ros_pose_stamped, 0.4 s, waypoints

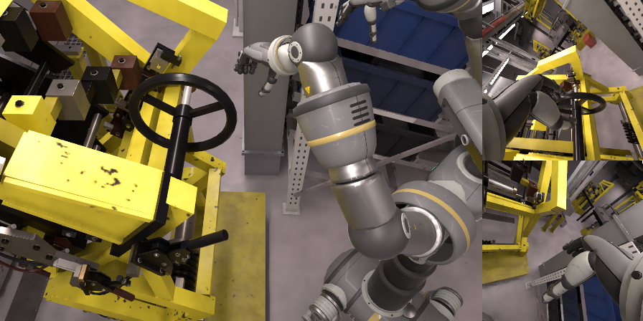R 431 30 1608, 0 0 -100, 100 0 0, 81, tips 13 -10 103, 18 89 104, 3 90 105, -11 90 102, -24 88 86. L 438 357 1641, 25 20 -95, -92 34 -18, 46, tips 13 -12 104, 18 -70 105, 3 -71 105, -10 -69 102, -23 -69 93. Camera 9 786 2166, 46 -41 -79, -68 -73 -1
right_pose: {position: {x: 0.4310, y: 0.0296, z: 1.6076}, orientation: {x: -0.707, y: -0.707, z: -0.001, w: 0.000}}
right_gripper: {position: 0.0806}
right_thumb: {thumb_x: 0.0125, thumb_y: -0.0103, thumb_z: 0.1033}
right_index: {index_x: 0.0178, index_y: 0.0890, index_z: 0.1043}
right_middle: {middle_x: 0.0033, middle_y: 0.0896, middle_z: 0.1053}
right_ring: {ring_x: -0.0106, ring_y: 0.0899, ring_z: 0.1022}
right_little: {little_x: -0.0237, little_y: 0.0878, little_z: 0.0858}
left_pose: {position: {x: 0.4378, y: 0.3571, z: 1.6412}, orientation: {x: -0.574, y: 0.803, z: 0.006, w: 0.163}}
left_gripper: {position: 0.0462}
left_thumb: {thumb_x: 0.0129, thumb_y: -0.0117, thumb_z: 0.1044}
left_index: {index_x: 0.0176, index_y: -0.0697, index_z: 0.1054}
left_middle: {middle_x: 0.0034, middle_y: -0.0713, middle_z: 0.1051}
left_ring: {ring_x: -0.0104, ring_y: -0.0694, ring_z: 0.1022}
left_little: {little_x: -0.0226, little_y: -0.0688, little_z: 0.0933}

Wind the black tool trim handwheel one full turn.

right_pose: {position: {x: 0.4307, y: 0.0296, z: 1.6077}, orientation: {x: -0.707, y: -0.707, z: 0.000, w: 0.000}}
left_pose: {position: {x: 0.5375, y: 0.3681, z: 1.6086}, orientation: {x: -0.403, y: 0.856, z: 0.009, w: 0.324}}
left_gripper: {position: 0.0429}
left_thumb: {thumb_x: 0.0122, thumb_y: -0.0114, thumb_z: 0.1040}
left_index: {index_x: 0.0176, index_y: -0.0668, index_z: 0.1061}
left_middle: {middle_x: 0.0034, middle_y: -0.0671, middle_z: 0.1048}
left_ring: {ring_x: -0.0105, ring_y: -0.0673, ring_z: 0.1022}
left_little: {little_x: -0.0234, little_y: -0.0684, little_z: 0.0913}
